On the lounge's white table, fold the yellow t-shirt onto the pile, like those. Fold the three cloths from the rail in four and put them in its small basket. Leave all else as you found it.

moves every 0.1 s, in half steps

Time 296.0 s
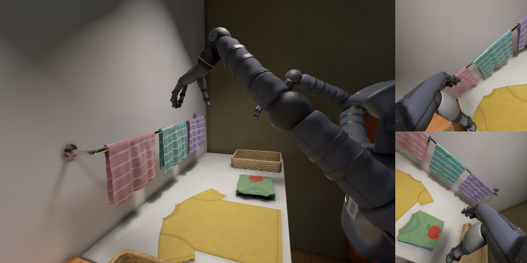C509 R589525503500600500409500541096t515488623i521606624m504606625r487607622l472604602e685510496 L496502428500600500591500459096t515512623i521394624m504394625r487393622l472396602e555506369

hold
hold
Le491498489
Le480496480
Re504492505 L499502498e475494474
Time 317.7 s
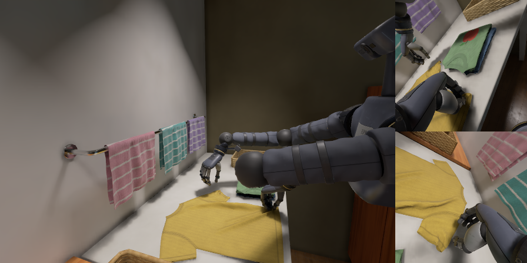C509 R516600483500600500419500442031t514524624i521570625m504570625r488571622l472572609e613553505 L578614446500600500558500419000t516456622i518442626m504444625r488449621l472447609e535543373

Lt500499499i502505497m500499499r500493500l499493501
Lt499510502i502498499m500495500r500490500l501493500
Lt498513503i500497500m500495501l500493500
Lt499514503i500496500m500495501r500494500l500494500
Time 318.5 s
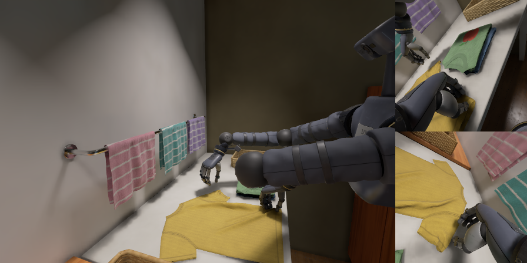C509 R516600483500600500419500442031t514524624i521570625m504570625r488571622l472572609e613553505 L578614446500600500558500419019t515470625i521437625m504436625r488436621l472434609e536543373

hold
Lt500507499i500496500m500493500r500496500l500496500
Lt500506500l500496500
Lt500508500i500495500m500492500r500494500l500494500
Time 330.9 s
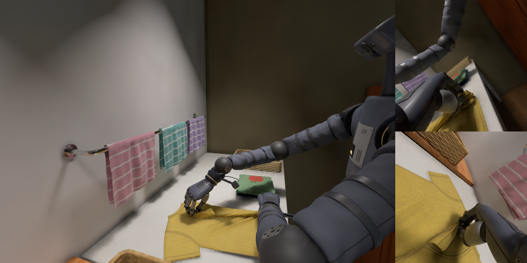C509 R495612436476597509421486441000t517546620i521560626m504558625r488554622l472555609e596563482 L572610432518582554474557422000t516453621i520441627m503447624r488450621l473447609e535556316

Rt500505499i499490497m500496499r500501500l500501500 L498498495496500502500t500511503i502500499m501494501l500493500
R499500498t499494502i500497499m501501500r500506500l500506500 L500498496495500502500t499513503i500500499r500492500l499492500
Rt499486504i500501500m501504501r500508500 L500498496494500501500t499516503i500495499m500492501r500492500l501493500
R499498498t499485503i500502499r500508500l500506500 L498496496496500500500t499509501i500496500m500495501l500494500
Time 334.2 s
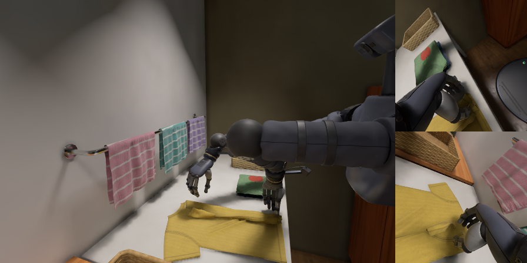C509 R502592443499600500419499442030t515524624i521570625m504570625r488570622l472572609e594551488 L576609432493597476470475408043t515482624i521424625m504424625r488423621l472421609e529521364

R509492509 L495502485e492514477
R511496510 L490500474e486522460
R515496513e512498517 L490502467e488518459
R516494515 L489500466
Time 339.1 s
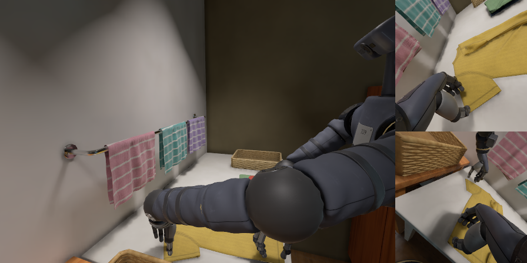C509 R553609378500600500402500521037t515521624i521573625m504573625r488573622l472575609e592576451 L476608388500600500513500401037t516479624i521427625m504427625r488426621l472424609e528531312

R501498502500500500500
hold
hold
R500504500 L501504502
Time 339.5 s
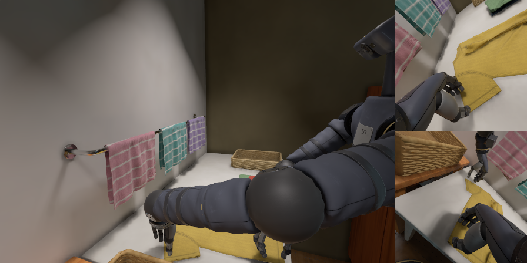C509 R553608378500600500402500521037t515521624i521573625m504573625r488573622l472575609e592576451 L476608388500600500514500401037t516479624i521427625m504427625r488426621l472424609e529530312

R501510502 L501508502
R502516504 L501514502
R501520506 L501518502
R500520504 L501520502
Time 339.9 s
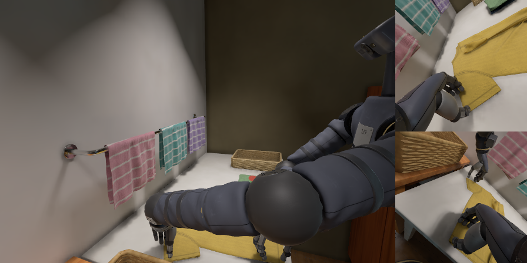C509 R553612379500600500402500521037t515521624i521573625m504573625r488573622l472575609e594577452 L476612388500600500514500401037t516479624i521427625m504427625r488426621l472424609e528533313

R502518504 L501518502
R503512501 L500512500
R501508502 L500508500
R501506502
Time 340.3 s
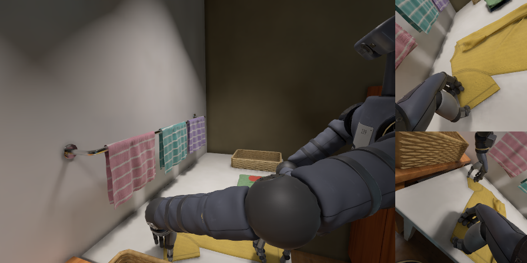C509 R553614379500600500402500521037t515521624i521573625m504573625r488573622l472575609e594578452 L476614388500600500514500401037t516479624i521427625m504427625r488426621l472424609e529534314

Rt499499501 Lt499500500m500499500
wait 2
L500504500
Rt500503500i500499500r500495500l500495500 L501504502t500497500i500501500m500501500r500506500l501506500
R498506501t500510498i500495499m500498499 L500504504t501488498i500506499m500503499
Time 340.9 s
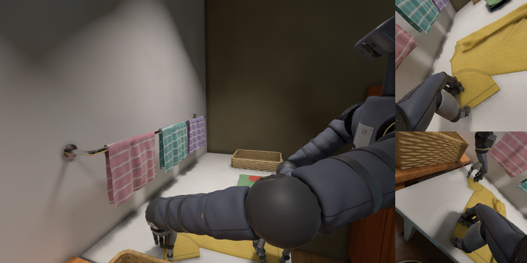C509 R553614379500600500402500521034t515523624i521572625m504573625r488570622l472572609e594578452 L476614388499600500514500401033t515477624i521428625m504428625r488430621l473428609e528534314

R496506502t501519495i500490498m500495499r500495500l500495500 L500504504t502478495i500511498m500506499
R495506502t502529491i499486497m500492498 L500504504t503470490i500516496m500509498r500503500l500503500
R495504502t503525491i499487497m500492498r500498500l500498500 L500502504t502476491i500514497m500508498r500503500l500504500
R496502502t502516494i500490498m500493499r500497500l500497500 L500500504t501486495i500510498m500507499r500505500l500505500
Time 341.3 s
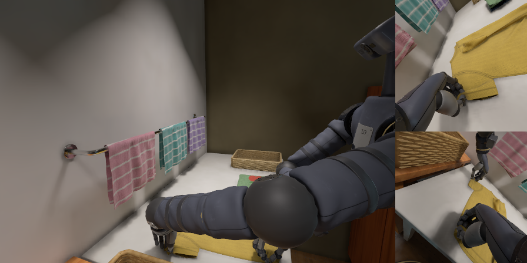C509 R552614379500600500402500521001t517547618i520561623m504565623r488567622l472569609e594578452 L476614389500600500514500401000t517453618i521439623m504437623r488434621l473432609e528534314

R496502502t501509497i500491498m500494500r500495500l500495500 L500500504i500509498m500506499r500505500l500505500
R495502502m500495500r500495500l500495500 L500500504r500505500l500505500
R495502502t501511495i499489497m500495499r500495500l500495500 L498502505t501490496i499511497m500505499r500505500l500505500
R495502502t501511496r500496500l500496500 L498502505t500491497i499510497m500503500
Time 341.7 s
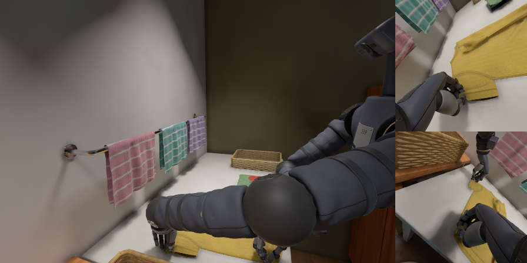C509 R552614379500600500402500521000t517547619i520560624m504559623r488561622l472563609e594578452 L476614390500600500514500401000t517453619i521439624m504442623r488440622l473438609e528535315

R495502502t501513494i500488496m500496499l500497500 Lt501488495i499512496m500504500r500503500l500503500
R495502502t501514494i500487496r500498500l500497500 L500502504t501487494i499513495m500504499r500503500l500503500
R495502502m500496499r500498500 L498502505t501486493i499514495m500505498
R495502502t501514493i499486495m500496499 L498502505i500515495r500502500
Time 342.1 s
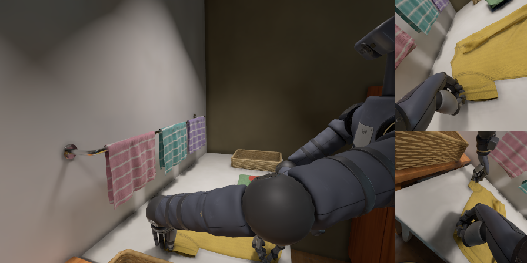C509 R551614379500600500402500521000t517547619i521560625m504558623r488558622l472560609e594577453 L476614391500600500514500401000t517453619i520439624m504443623r488443622l472441609e528535316

R495504502t501515493i499485495m500496499r500498500l500498500 L498502505i500515495m501504499l500501500
Rm500496499r500498500 L500502504t501485493i500516495m501504499r500501500l500501500
R496504502 L500502504m501504499r500501500
Rt502517492i500484494m501495499r500498500l501499500 Lt501484492i499516494m500505498r500502500l500502500
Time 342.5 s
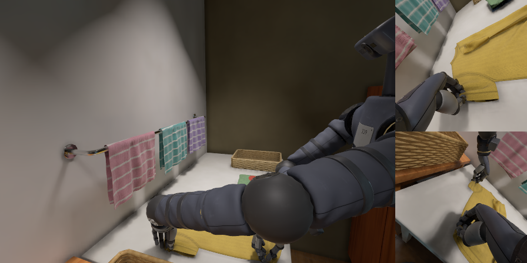C509 R550614380500600500402500521000t517547620i520560625m504556623r488556622l472558609e594577453 L476614392500600500514500401000t518453620i522440625m505444623r488444622l472442609e528535317

Lt501483492i499516494
Rl500499500 Lm500505498r500502500
Ri499483494l500499500 Li498517494l500501500
Rt501517491m500495498r500499500l500499500 Lt501483491m500505498l500501500
Lt501482491i498518493r500501500
Rt501518491l500499500 Ll500501500
Lm501505498
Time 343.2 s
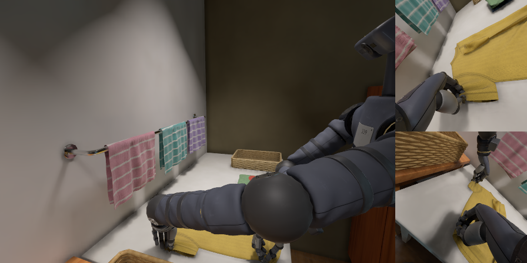C509 R550614380499600500402499521000t518547620i522560625m504555624r488554622l472556609e594577453 L476614392500600500514500401000t517453620i520440626m504446623r488447622l472445609e528535317

R501502502i498483493r500499500 L501500502r500501500e497492503
R502500504i498482493m500495498l500499500 L503494507500502500500
R501494506497500499500 L505482515500504500500
R502488510495500502500 L508470523500504500500m500506498
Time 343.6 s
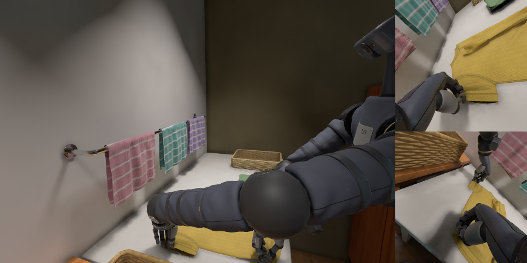C509 R550613380500600499402500521000t517547620i521560626m504555624r488553622l472555609e594577454 L477612394500600500512500401000t517453620i520440626m504445624r488448622l472445609e527533317

R506484513495500502500t501519491 L511464528500504500500i500519493
R506482513495500502500e501494522 L513466529500504500500l500501500
R504482514495500502500 L513466529500504500500t501481491
R504484514494500501500r500499500l500499500 L513468529500506500500t501481490r500501500
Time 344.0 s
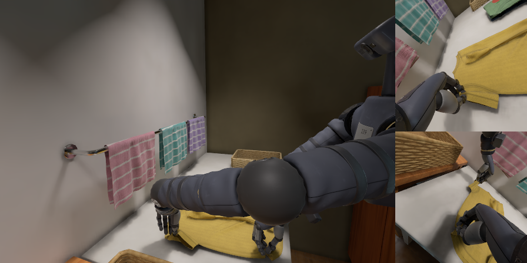C509 R551610383498600495402499521000t517548621i521561626m504555624r488553622l472555609e594576458 L479605400500600500509500400000t518453621i523440626m504447624r488448622l472446609e526529319

R506486513494500501500i499480493m501494498 L511468530500506500500m501505498
R507486515493500503500 L511470530500504500500t500480490i497520492l500501500
R507486515493500503500t502519490 L512468532500504500500e497476517
R506488517493500503500t502520489i499480492m500494497r500499500l500499500 L514468531500506500500
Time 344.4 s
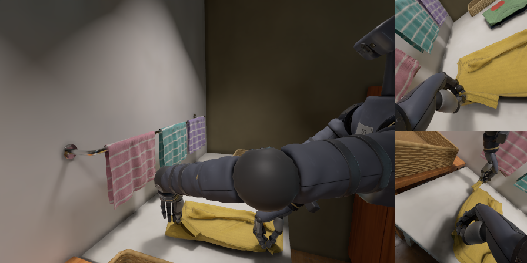C509 R552607386496599490402499521000t517547621i520560626m504554624r488552622l472554609e596577463 L481598406500600500506500400000t518452621i521440626m504447624r488449622l472447609e525525323

R506488517493500503500 L514470531m500506497r500501500
R506488517491500504500 L512472532500504500500i499521492l501501500
R506490517490500502500 L514472535500506500500
R506494519490500502500 L512476536500506500500t501480489
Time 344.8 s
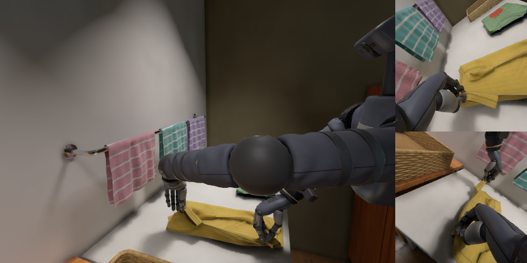C509 R553604389494598483402498521000t516547621i519561626m504554624r488551622l472553609e600577468 L484592413499600500502500400000t518452621i523440626m504447624r488450622l473448609e525522327

R506496519488500503500 L515488537500506500500
R507500521489500505500 L516500539501506502500r500501500
R509504520489500505500 L517514538502506505500t500479489e497500528
R508508518489500505500 L514524535503506507500
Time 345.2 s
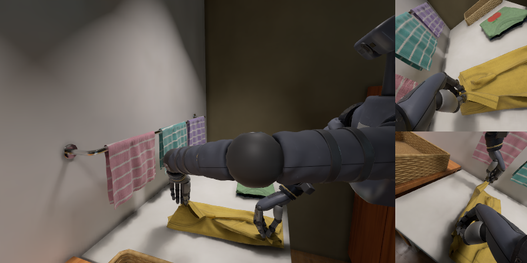C509 R554604393491597475402497521000t516547621i519561626m504554624r488551622l472553609e605578475 L487592421498600500497500400000t519452621i523440627m504448624r488450622l473448609e524522333

R506510517488500503500e527500530 L512528532502506505500
R505510515490500502500 L511530530502506505500m501506498
R507510515491500504500 L513532529502506505500
R508510514491500504500 L513532529502504505500
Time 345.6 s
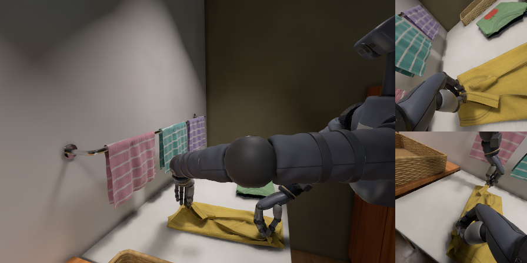C509 R555606396489594468403496522000t516547621i519561626m504554624r488551622l472553609e611579482 L489598428494600502493502400000t519452621i523440627m504448624r488451622l473448609e524525338

R507510516493500503500 L514532531502504504500l500501500
R506512517493500503500 L511530530502502504500i497521492m500506497
R505514515493500503500 L512532527501502502500
R505512511494500501500 L509530525501502502500
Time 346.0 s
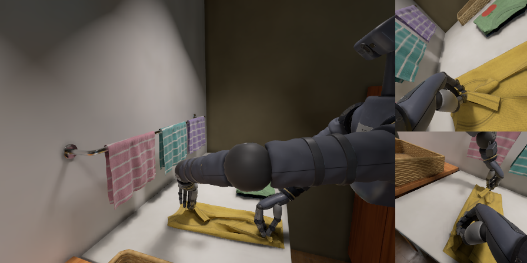C509 R556609399486592463403495522000t516547621i519561626m504554624r488551622l472553609e617579486 L492605435491600503491502400000t519452622i524440627m504449624r488451622l473449609e525530343

R504510509496500500500 L509524520502502504500i495521491
R503508507496500502500 L506516513t500478488
L503510507500502500500
hold
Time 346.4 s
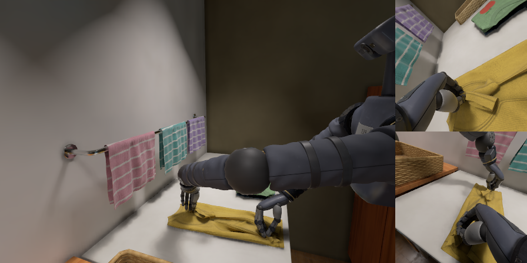C509 R557610401486591460403494522000t516547621i519561626m504554624r488551622l472553609e621579488 L493609438490599504489503401000t518452621i518440626m504450624r488451622l473449609e526533347

L500502500
hold
hold
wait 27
R502500499t501515493i501483494m501496498r500501500l500502500 Lt500484492i502519493m501502498r500499500l500499500
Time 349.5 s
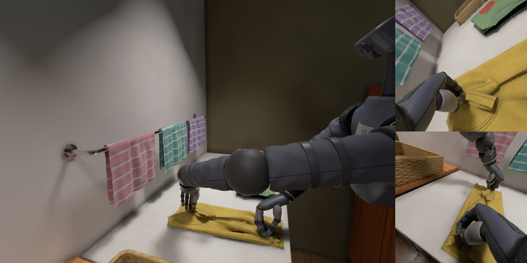C509 R557610401486591460403495522000t516547621i519561626m504554624r488551622l472553609e620579488 L493609438490599504489503401000t518452621i518440626m504450624r488451622l473449609e526533347

Rt500501499i502491497m500501500r500505500l500505500 Lt499499499i503510497m500496501r500494500l499494500
R504502498t499489503i502498499m500505501r500507499l500507500 Lt497510502i502503498m500493501r500493500l500493500
Rt498484503i500502499m500508501r500507499l500509500 Lt496517503i501498499m500488502r500488500l500491500
Rt497485503i500502499r500506500 Lt496514503i500500499m500492501r500494500
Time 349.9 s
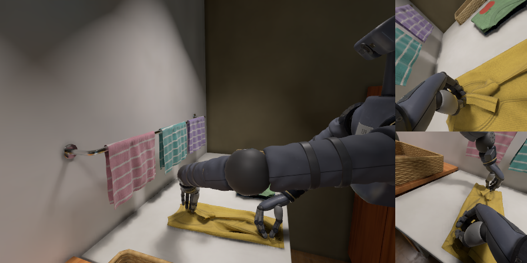C509 R558610401486591460403495522009t516536624i521560625m504560625r488558621l472562609e621580488 L493609438490599504489503401008t516463624i521441625m504441625r488441621l473441609e526533347

R502500499t499488501i500506500m500507500r500508501l500507500 L499500498t498517502i501493500m500491501r500491500l500493500
Rt500495500m500503500 Lt499507500i500496500m500497500r500496500l500494500
R504500498t500495500i500505500m500505500r500507500l500506500 Lt500505500i500493500m500495500r500493500l500492500
Ri500504500 Lt501500500i500497500m500498500r500497500l500495500
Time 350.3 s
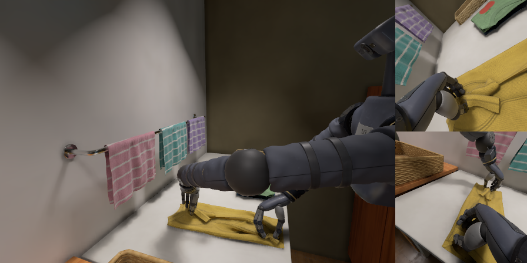C509 R558610400486591460403495522023t515528624i521566625m504565625r488566622l472568609e621580488 L493609438490599504489503401024t514473624i521435625m504435625r488434621l472433609e526533347

R502500499t500495500i500505500m500505500r500505500l500505500 Lt501503500i500495500m500495500r500494500l500494500
R502500499 L500502500i500496500m500496500l500496500
R503500501 L504502505r500497500
L508500514
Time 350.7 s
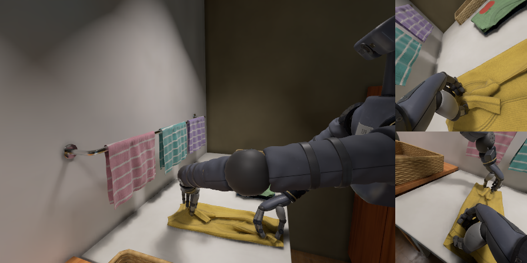C509 R558610400486591460403495522030t515524624i521570625m504569625r488570622l472572609e621580488 L493609438490599504489503401031t515476624i521430625m504430625r488430621l472428609e526534347

R502498505 L514498522
R503496507 L517498527e503488525
R504494509 L520498530e502488530
R505492511 L519498531e504496524
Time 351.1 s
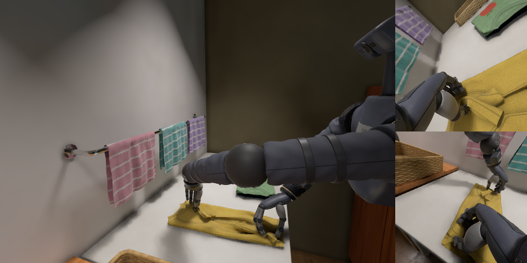C509 R559610402486591460403495522031t515524624i521570625m504569625r488570622l472572609e622579489 L497609444491599504489503401031t515476624i521430625m504430625r488430621l472428609e526532352

R505492511 L519500531e506498524
R502492510 L519498531e506496524
R502492510 L519496531
R505492511 L519496531
